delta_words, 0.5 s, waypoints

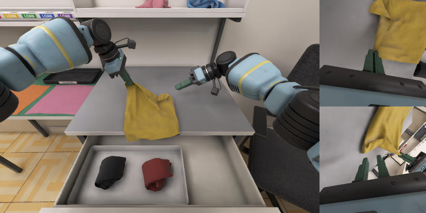R 87 331 500, -82 56 9, -46 -55 -70, 22. L -130 296 487, 33 93 16, 3 16 -99, 2. Base. Head 0 42. Camera 524, 0 67 74, 100 0 0

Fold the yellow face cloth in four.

R right 13 up 9 near 1 tipaway 0 open 3 L right 0 close 2
